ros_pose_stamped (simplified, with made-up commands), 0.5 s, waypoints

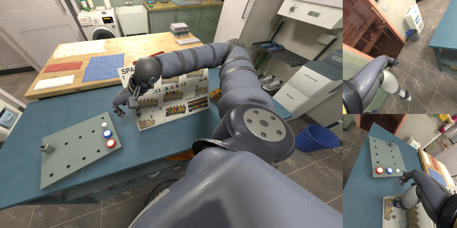R 423 -137 152, 0 0 -100, 78 62 0, 50, tips 15 14 124, 24 79 125, 7 79 125, -10 41 66, -22 39 60. L 297 558 239, 0 0 -100, -88 -48 0, 96, tips 15 12 123, 21 -106 124, 4 -106 125, -13 -107 122, -28 -104 102. Base. Head -45 52. Camera 103 -53 525, 43 -43 -79, -71 -70 0
right_pose: {position: {x: 0.4229, y: -0.1368, z: 0.1521}, orientation: {x: -0.436, y: -0.900, z: 0.002, w: 0.001}}
right_gripper: {position: 0.0503}
right_thumb: {thumb_x: 0.0146, thumb_y: 0.0140, thumb_z: 0.1241}
right_index: {index_x: 0.0238, index_y: 0.0792, index_z: 0.1254}
right_middle: {middle_x: 0.0067, middle_y: 0.0793, middle_z: 0.1254}
right_ring: {ring_x: -0.0102, ring_y: 0.0406, ring_z: 0.0656}
right_little: {little_x: -0.0217, little_y: 0.0394, little_z: 0.0597}
left_pose: {position: {x: 0.2971, y: 0.5578, z: 0.2389}, orientation: {x: -0.861, y: 0.508, z: 0.000, w: 0.002}}
left_gripper: {position: 0.0960}
left_thumb: {thumb_x: 0.0151, thumb_y: 0.0120, thumb_z: 0.1231}
left_index: {index_x: 0.0211, index_y: -0.1057, index_z: 0.1242}
left_middle: {middle_x: 0.0040, middle_y: -0.1062, middle_z: 0.1253}
left_ring: {ring_x: -0.0125, ring_y: -0.1069, ring_z: 0.1215}
left_little: {little_x: -0.0281, little_y: -0.1044, little_z: 0.1022}
base: {forward: 0.0000, left: 0.0000, turn_left: 0.000}
head: {pan: -0.791, tilt: 0.916}

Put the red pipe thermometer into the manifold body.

right_pose: {position: {x: 0.4421, y: -0.0105, z: 0.0929}, orientation: {x: -0.476, y: -0.879, z: 0.001, w: 0.001}}
right_gripper: {position: 0.0504}
right_thumb: {thumb_x: 0.0146, thumb_y: 0.0133, thumb_z: 0.1241}
right_index: {index_x: 0.0243, index_y: 0.0798, index_z: 0.1254}
right_ring: {ring_x: -0.0103, ring_y: 0.0405, ring_z: 0.0650}
right_little: {little_x: -0.0210, little_y: 0.0395, little_z: 0.0589}
left_pose: {position: {x: 0.2971, y: 0.5579, z: 0.2389}, orientation: {x: -0.861, y: 0.508, z: 0.000, w: 0.001}}
